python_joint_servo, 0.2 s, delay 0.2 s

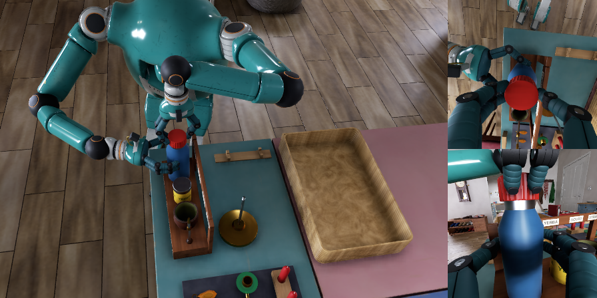R joints 70 42 -46 102 132 -34 17, 462 110 149, -8 100 -1, 100 8 1, 61, tips 0 -40 145, 12 37 146, -12 37 146. L joints 120 62 -59 109 -74 104 -172, 459 116 235, 1 -2 -100, -35 94 -2, 43, tips 0 30 145, 12 -29 146, -12 -30 146. Torso joints 354. Base. Camera 1151 300 1069, -63 -4 -78, -15 99 6
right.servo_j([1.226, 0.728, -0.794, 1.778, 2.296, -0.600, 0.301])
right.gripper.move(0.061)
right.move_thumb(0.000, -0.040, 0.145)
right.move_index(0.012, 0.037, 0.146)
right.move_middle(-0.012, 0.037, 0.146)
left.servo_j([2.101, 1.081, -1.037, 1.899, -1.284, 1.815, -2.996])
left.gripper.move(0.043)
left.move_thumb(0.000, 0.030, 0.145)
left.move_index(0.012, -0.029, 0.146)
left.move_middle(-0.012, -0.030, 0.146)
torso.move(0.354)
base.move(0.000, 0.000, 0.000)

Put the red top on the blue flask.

right.servo_j([1.225, 0.729, -0.794, 1.780, 2.296, -0.601, 0.301])
right.gripper.move(0.046)
right.move_thumb(0.000, -0.015, 0.139)
right.move_index(0.012, 0.017, 0.142)
right.move_middle(-0.012, 0.017, 0.142)
left.servo_j([2.099, 1.085, -1.039, 1.902, -1.282, 1.817, -2.977])
left.gripper.move(0.047)
left.move_thumb(0.000, 0.033, 0.145)
left.move_index(0.012, -0.031, 0.147)
left.move_middle(-0.012, -0.032, 0.146)
